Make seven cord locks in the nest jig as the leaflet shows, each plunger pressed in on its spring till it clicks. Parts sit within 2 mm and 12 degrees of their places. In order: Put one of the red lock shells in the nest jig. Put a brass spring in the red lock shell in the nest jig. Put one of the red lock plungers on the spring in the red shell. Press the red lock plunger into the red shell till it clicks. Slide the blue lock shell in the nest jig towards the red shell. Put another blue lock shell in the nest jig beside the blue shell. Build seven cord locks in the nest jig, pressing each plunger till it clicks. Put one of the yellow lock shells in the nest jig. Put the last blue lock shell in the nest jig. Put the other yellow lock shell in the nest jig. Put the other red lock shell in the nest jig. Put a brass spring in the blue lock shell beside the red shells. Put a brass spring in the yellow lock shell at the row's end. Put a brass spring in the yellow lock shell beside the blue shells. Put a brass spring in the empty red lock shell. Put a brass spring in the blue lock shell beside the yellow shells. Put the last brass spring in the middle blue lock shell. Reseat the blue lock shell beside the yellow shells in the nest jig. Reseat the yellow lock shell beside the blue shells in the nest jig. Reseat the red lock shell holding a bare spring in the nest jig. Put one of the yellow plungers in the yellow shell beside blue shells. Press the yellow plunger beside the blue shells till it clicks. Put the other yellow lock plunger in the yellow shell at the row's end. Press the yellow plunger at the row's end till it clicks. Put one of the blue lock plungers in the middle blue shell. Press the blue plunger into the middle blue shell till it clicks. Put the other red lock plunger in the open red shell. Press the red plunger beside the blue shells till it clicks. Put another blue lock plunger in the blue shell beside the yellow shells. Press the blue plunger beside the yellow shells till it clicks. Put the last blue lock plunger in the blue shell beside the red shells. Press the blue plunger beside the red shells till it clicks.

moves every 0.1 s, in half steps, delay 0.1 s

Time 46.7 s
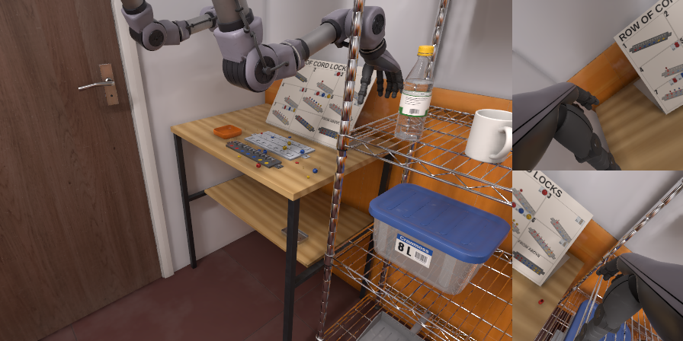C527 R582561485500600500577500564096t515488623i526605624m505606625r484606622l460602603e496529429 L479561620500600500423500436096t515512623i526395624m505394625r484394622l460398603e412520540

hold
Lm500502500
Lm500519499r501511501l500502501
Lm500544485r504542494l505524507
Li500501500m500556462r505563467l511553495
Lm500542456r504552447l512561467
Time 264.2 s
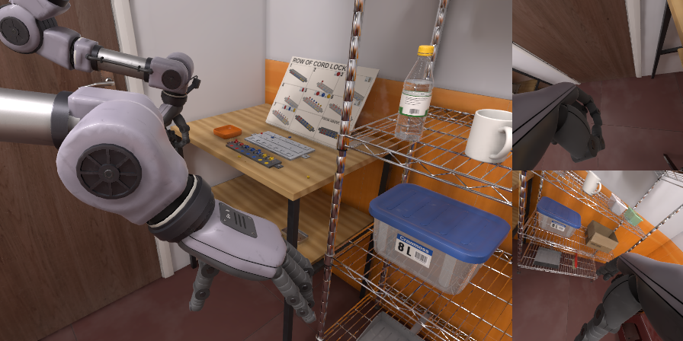C527 R496576321500600500598500517096t515488623i526605624m505606625r484606622l460602603e395505316 L446591466535593488590463476000t515460608i521450609m505456567r488459560l473461554e379510441

hold
hold
L516504511504500503500m500500501l500500501
L534508523509500504500t500501500i500498500m500500503r500501502l500501502
L555514535515500507500t501505500i501493500m500500505r500501505l500501504
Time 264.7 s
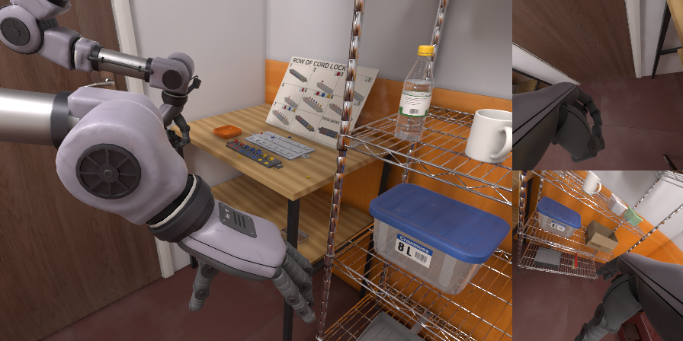C527 R496576321500600500598500517096t515488623i526605624m505606625r484606622l460602603e395505316 L447591467534593488590464476000t515460608i521450609m505456568r488459560l473461554e381511441

L563520542521500508500t500506501i501491501m500500506r500501505l500501504
L572524548522500510500r500500504l500500503
L576526551522500510500t500503500
L577526553524500511500
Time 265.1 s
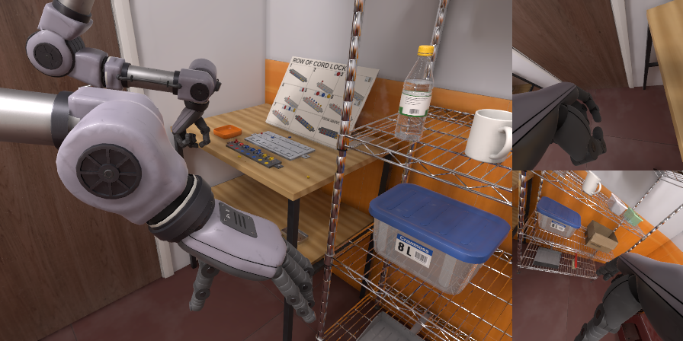C527 R496575321500600500598500517096t515488623i526605624m505606625r484606622l460602603e395505316 L459595475529596500592472471001t515466608i522442610m505457574r489460565l473462559e395524440

L576528551525500509500
L576532551525500509500
L574536551522500510500
L569540546521500510500
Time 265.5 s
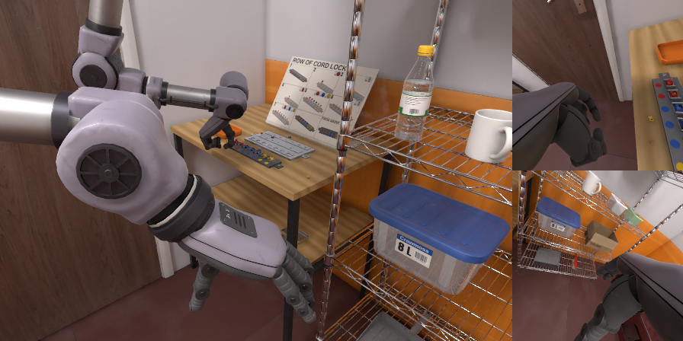C527 R496575321500600500599500517096t515488623i526605624m505606625r484606622l460602603e395505316 L475601487523596516593484467003t516467608i522441610m505456574r489460566l473462559e415534441

L558540537517500507500
L540538526513500505500
L523532517510500502500
L509522508
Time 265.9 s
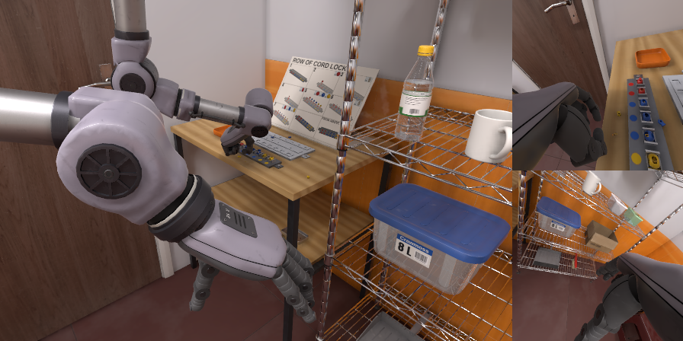C527 R497575321500600500599500517096t515488623i526605624m505606625r484606622l460602603e395505316 L487609495517595528594493466003t516467608i522441610m505456574r489460566l473462559e432538442

L502510502
L500504502
L500502500
hold
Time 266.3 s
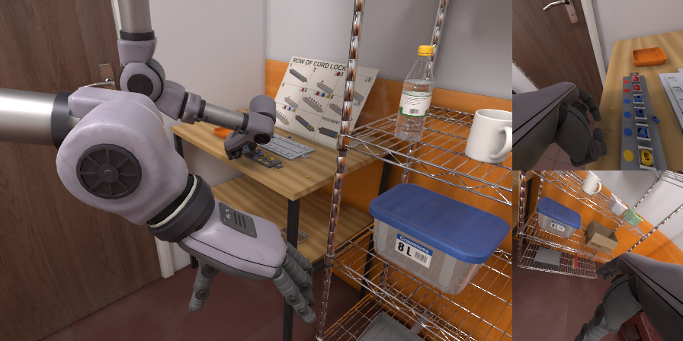C527 R496576321500600500598500517096t515488623i526605624m505606625r484606622l460602603e395505316 L488612496517594530594494466003t516467608i522441610m505456574r489460566l473462559e435538442

hold
L503508505
L504516509
L506518509
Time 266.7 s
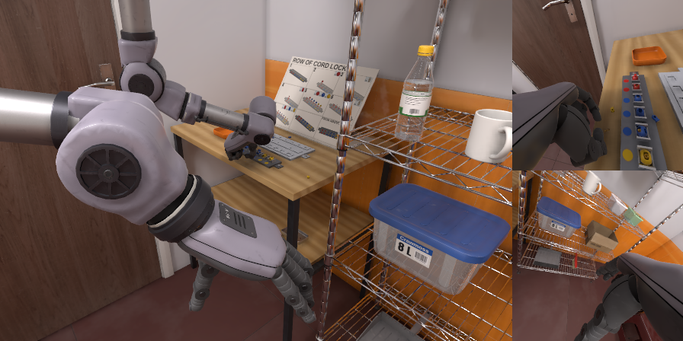C527 R496576321500600500598500517096t515488623i526605624m505606625r484606622l460602603e395505316 L488614497517594530594494466003t516467608i522441610m505456574r489460566l473462559e436538443

L503516505
L502514502
L500512500
L500510500
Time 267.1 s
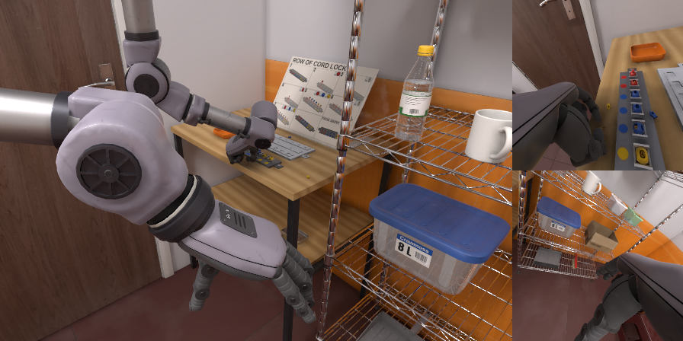C527 R496576321500600500598500517096t515488623i526605624m505606625r484606622l460602603e395505316 L489617498517594530594494466003t516467608i522441610m505456574r489460566l473462559e438539443

hold
L500502500
hold
Lt500495500i500504499
Lt500494500i500505499
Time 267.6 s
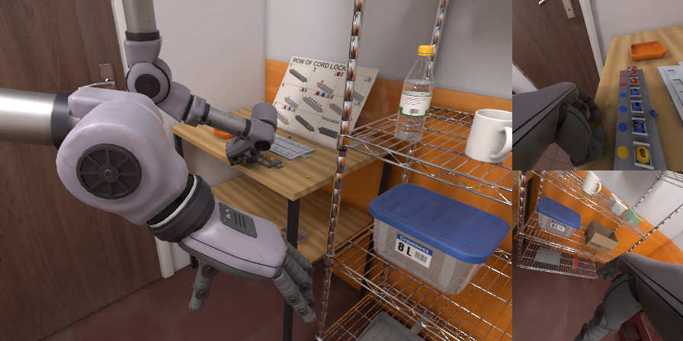C527 R496576321500600500598500517096t515488623i526605624m505606625r484606622l460602603e395505316 L489618498517594530594494466003t516467608i522441610m505456574r489460566l473462559e439539443

Li500505500
Lt500496500i500504500
Li500504500
Lt500497500i500504500
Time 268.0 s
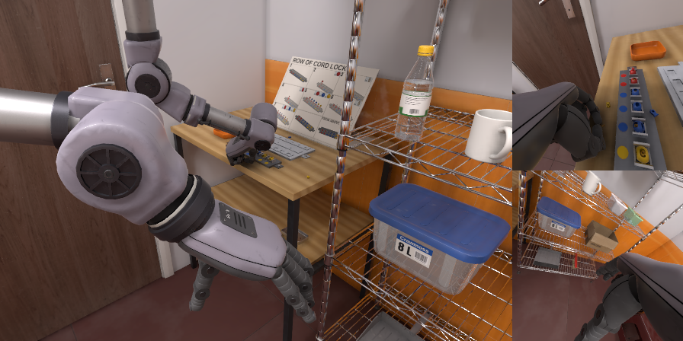C527 R496576321500600500598500517096t515488623i526605624m505606625r484606622l460602603e395505316 L489618498517594530594494466000t516461608i521447609m505456574r489460566l473462559e439539443

Lt500500499i500501499
Lt501498498i500503498m500500498r500500498l500500499
Lm500500497r500500497l500500497
Lt501496498m500500497
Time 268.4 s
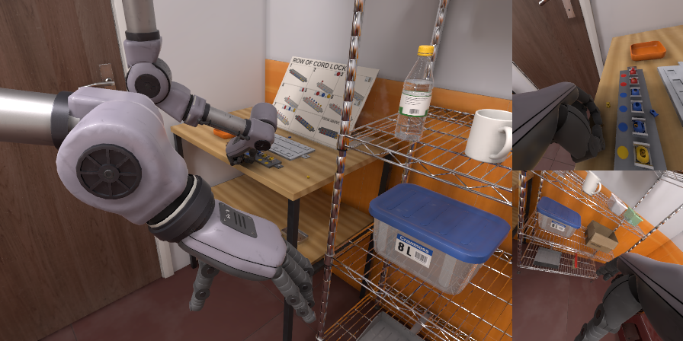C527 R496576321500600500598500517096t515488623i526605624m505606625r484606622l460602603e395505316 L489618498517594530594494466000t515461608i521448609m505456573r489460565l473462559e439539443

Lm500500497r500500497
L500494500500502500500i500503498m500500497r500500497l500500498
L500480500500502502500m500500497
L497472504501506506500m500500497r500499498l500499498
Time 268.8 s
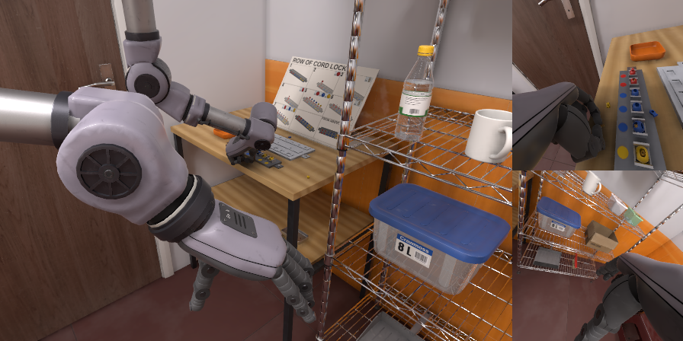C527 R496576321500600500598500517096t515488623i526605624m505606625r484606622l460602603e395505316 L489617498517594530594494465000t515461608i521447610m505456570r489460561l473462556e438539443

L494474511500512512500
L489478516499518518500
L486482520500524522500
L486486520501528525500
